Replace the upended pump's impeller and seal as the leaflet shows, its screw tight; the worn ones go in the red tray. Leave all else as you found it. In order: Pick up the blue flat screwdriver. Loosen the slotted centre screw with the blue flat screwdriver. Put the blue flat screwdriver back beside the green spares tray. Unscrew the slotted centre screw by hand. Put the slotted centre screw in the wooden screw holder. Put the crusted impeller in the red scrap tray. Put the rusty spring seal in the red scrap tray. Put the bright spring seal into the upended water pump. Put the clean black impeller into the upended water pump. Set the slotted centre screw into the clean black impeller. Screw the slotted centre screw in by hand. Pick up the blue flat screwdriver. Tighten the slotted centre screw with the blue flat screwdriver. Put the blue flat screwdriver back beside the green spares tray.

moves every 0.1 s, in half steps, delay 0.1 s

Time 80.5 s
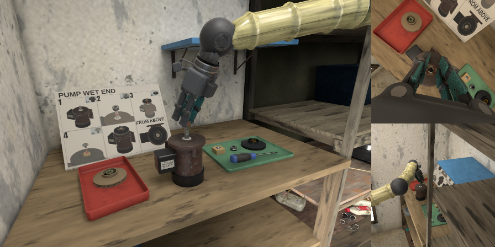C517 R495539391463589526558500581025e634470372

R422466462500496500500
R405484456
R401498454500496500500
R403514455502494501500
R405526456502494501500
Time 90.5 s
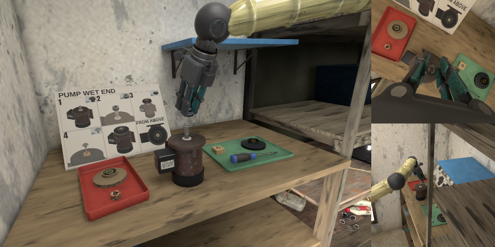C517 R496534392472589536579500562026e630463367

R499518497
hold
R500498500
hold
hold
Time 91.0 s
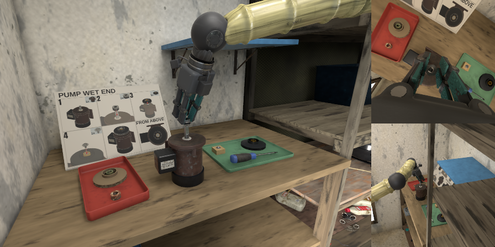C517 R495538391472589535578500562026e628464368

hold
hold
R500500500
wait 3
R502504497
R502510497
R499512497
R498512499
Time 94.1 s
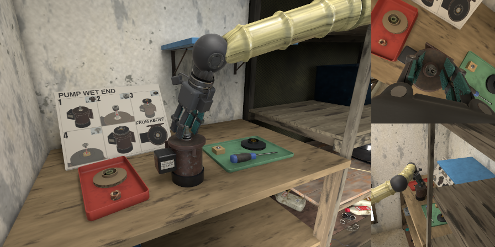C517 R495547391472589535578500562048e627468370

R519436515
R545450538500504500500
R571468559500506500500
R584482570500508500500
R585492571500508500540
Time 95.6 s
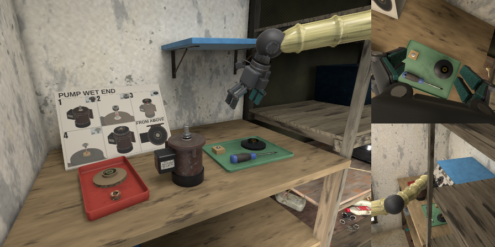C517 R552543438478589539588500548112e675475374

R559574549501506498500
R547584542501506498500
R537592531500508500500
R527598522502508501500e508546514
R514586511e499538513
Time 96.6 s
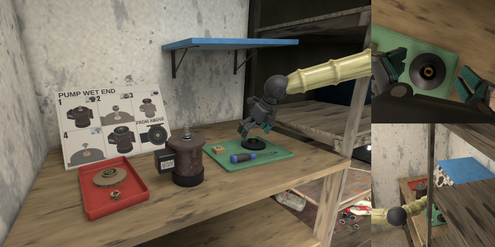C517 R568578451482589541592500540112e681491378

hold
hold
R498498499
hold
hold
R499498497
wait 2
R497512498
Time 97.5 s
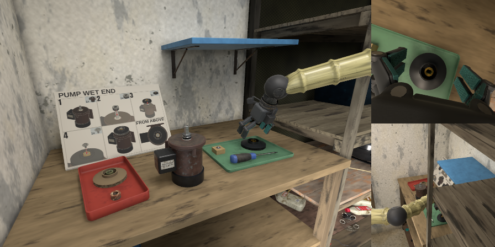C517 R567578451482589541592500540112e681491378

R493526496
R495532497
R497530498
R499526497
R501524498
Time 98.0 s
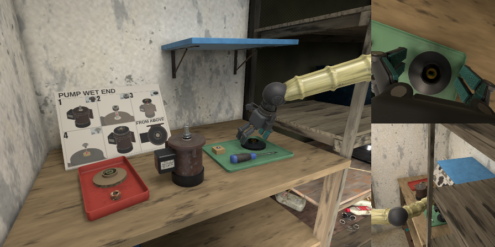C517 R566585450482589541592500540112e680493379

R500516500
hold
hold
R499498497500500500460
R499498497500500500460
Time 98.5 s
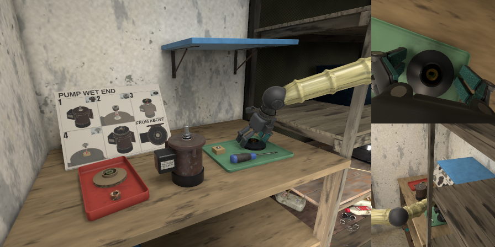C517 R567588450482589541592500540112e679494380

R500498500500500500460
R500498500502500501490
R498498499500500500490
R499500497501500498490
hold
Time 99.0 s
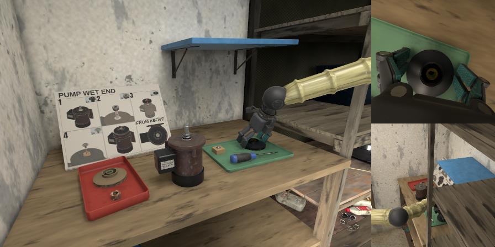C517 R567587450482589541592500540103e679494380

R500500500500500500500
R500500500
hold
hold
R498474499
R497446498
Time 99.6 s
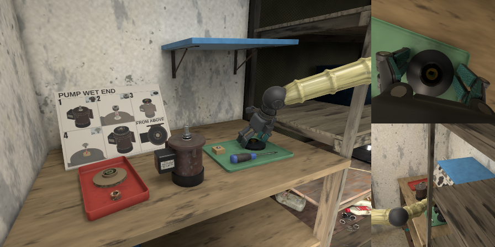C517 R567587450482589541592500540103e679494380

R494416494
R490400489500502500500
R480394483
R469398474
R456404465501502498500e478460491
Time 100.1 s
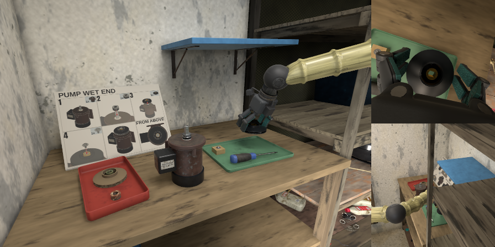C517 R564566448482589542592500539103e681485377

R449412458
R438424451498502499500
R433434445
R425446438500502500500
R422456436
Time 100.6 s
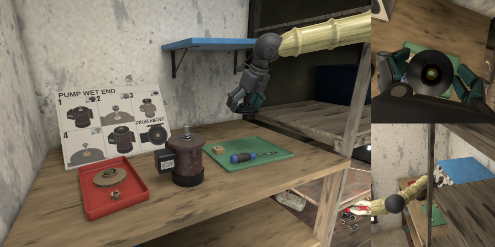C517 R550543437483589542593500538103e671474374

R419468434500502500500
R417476433
R414482431
R415486429500502500500
R416492430
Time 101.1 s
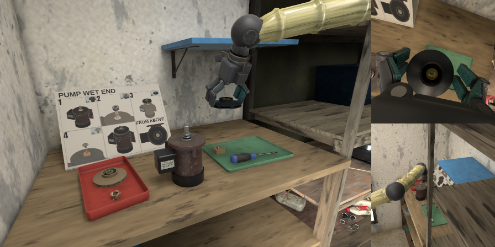C517 R527535419484589542593500536103e653465371

R415496432e422490488
R415500432499500502500
R416506430499502502500
R422514436
R433522445
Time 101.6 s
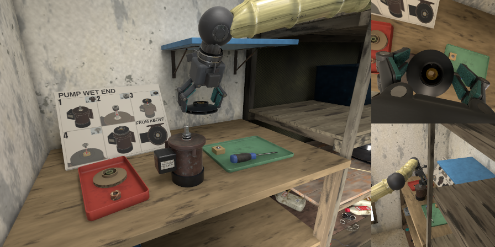C517 R504534400485589542594500534103e630461367

R461530468500500500500
R488532490
R499520497
hold
hold
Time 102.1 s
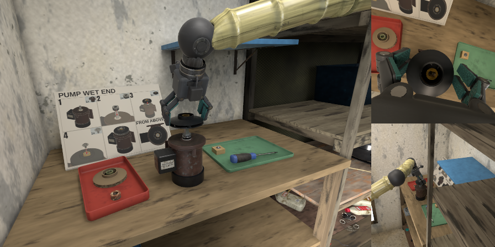C517 R495541393485589543594500534103e620462365

hold
hold
hold
R502498501
R502500501
hold
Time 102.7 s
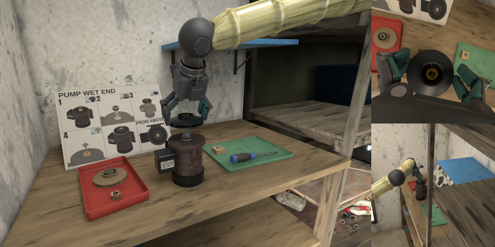C517 R495541393485589543594500534103e620462365

hold
hold
R500502496500494500500
R499506494500486500500
R499510497500488500500
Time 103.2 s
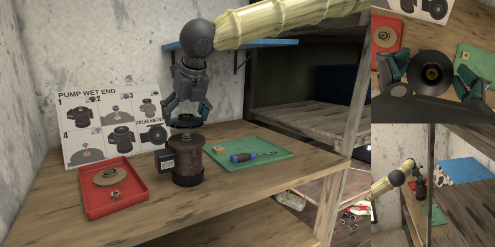C517 R495542392483589542593500537103e621463365

R500510500
R500514500
R499516497
R501520498
R501524498
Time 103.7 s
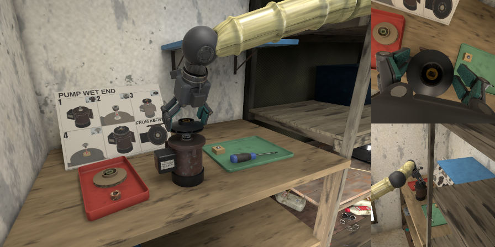C517 R495546392482589542591500541103e621464367

R501520498
R499514497
hold
hold
R499504497500500500510
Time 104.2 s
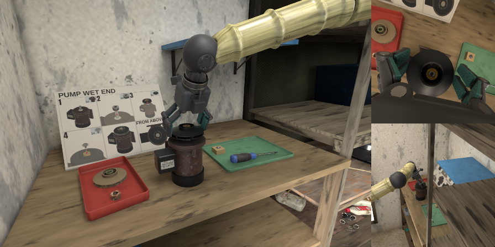C517 R495549392482589541591500541103e621466367

hold
R500502500
hold
R500498500
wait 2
R501476498
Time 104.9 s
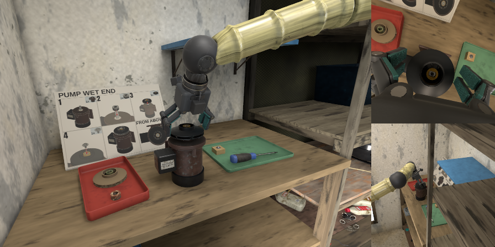C517 R495550392482589541591500541112e621466367

R501450498501496498500
R509434496499480490500
R520438498500462478460
R535452515498448473460
R546468529497442472460
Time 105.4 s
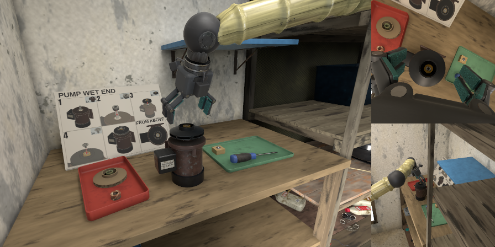C517 R497538392483591539584493554110e624462366

R552482538497438472460
R551494539497438472460
R548510540497438475464
R545530541496438476500
R541546543495438478500
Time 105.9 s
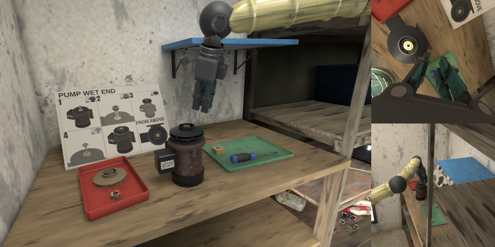C517 R510534401488595528536478591024e636467371

R537552542494436480500
R533558542493434481500
R529560544493434481500
R527562548492434483500
R524564548492436486500
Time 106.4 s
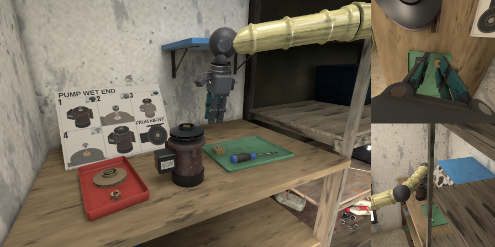C517 R521549413493599515473484595024e640480378

R524564551491434487500
R522564554490434489500
R520566558491438492500
R519568559493444493500
R516558553495462497500
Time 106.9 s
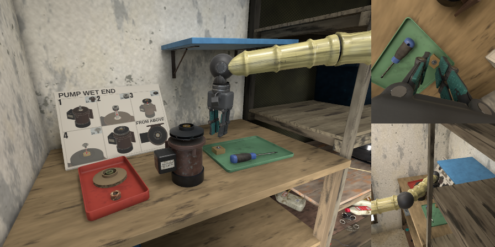C517 R527567428498600503421497562024e638495382

R512546541498480499500
R507526523500492500500
hold
hold
hold
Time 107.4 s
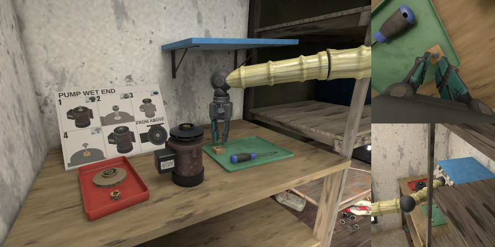C517 R530577438500600499411500545024e636503384

hold
hold
R498510499501500498493
R497520498
R497522498
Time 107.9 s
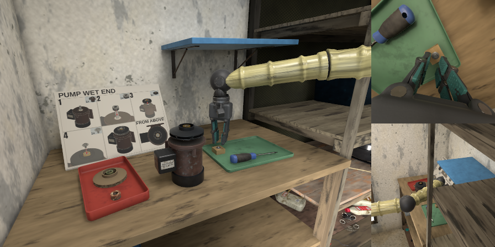C517 R530579437500600500411500545017e635503384

R498514499
R500508500
R498506499
R498504499
hold
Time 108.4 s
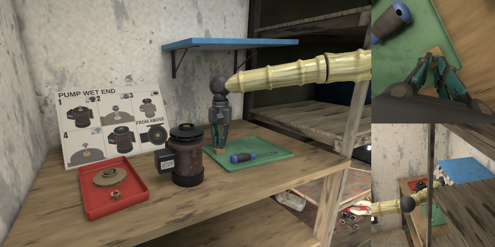C517 R529582437501600500411500545017e635505384

R500502500500500500483
hold
hold
hold
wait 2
R501488498
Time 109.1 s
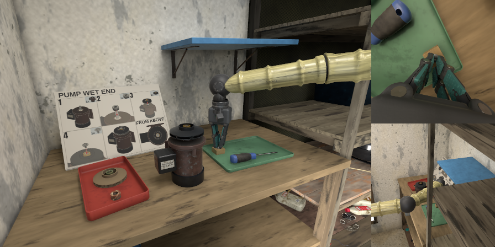C517 R529582437501600500411500545009e635505384

R500474496500498500500
R500458478500488500500
R496448457500478500500
R496436438500470500500
R496428429500464500500e527470496
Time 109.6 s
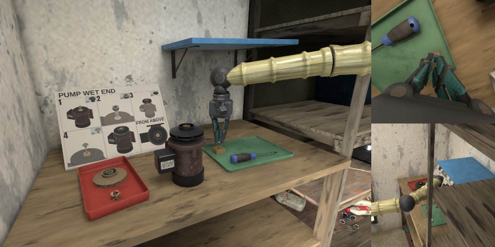C517 R529573431500600500406500535009e637501384

R493422425498460499500
R489420424498458499500
R483420425498456499500
R477418428498454499500
R469420433498452499500
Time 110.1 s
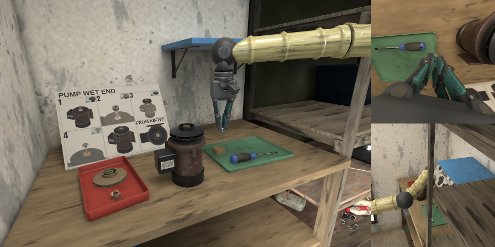C517 R526551411500600501400500496009e642491382

R458422435498448499500
R445430441498446499500
R431438449500442500500
R415460455500438500500
R405484466500438500500
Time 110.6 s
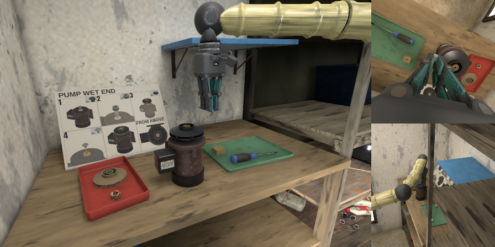C517 R512532395500600500415500447009e631483377

R409510480500442500500
R424526492502450501500
R455534500502470501500
R485530505501490503500
R501520503
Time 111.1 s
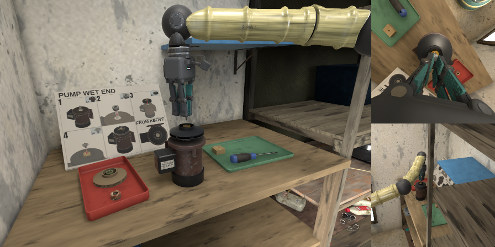C517 R493537392501600500445500417009e610487373

R502506501500500500500
hold
hold
R501506498
R502512497
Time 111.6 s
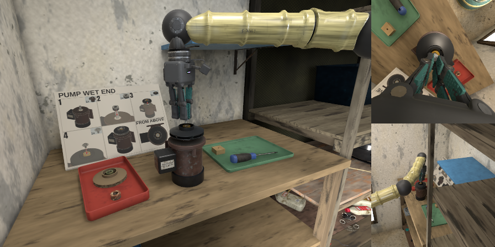C517 R493538392501600500445500417009e610488374

R500512496
R499510497
R500510500
R500512500
R500508500
